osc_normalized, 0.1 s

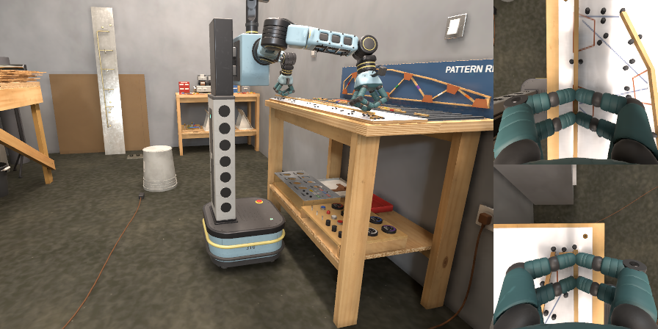R 294 -662 883, 0 -34 -94, -100 0 0, 0, tips 19 -7 108, 19 7 109, -19 7 109, -19 -7 109. L 294 185 886, 0 34 -94, 100 0 0, 0, tips 19 6 108, 19 -7 108, -19 -7 109, -19 7 109. Base. Camera -354 -1561 998, 23 93 -28, 97 -24 0

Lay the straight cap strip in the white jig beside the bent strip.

[-0.002, 0.001, -0.018, -0.005, -0.004, 0.007, 1.00, 0.000, 0.000, 0.000, 0.000, 0.000, 0.000, 0.000, 0.000, 0.000, 0.000, 0.000, 0.000, -0.004, -0.001, 0.006, 0.000, 0.000, 0.000, 1.00, 0.000, 0.000, 0.000, 0.000, 0.000, 0.000, 0.000, 0.000, 0.000, 0.000, 0.000, 0.000, 0.000, 0.000, 0.000]
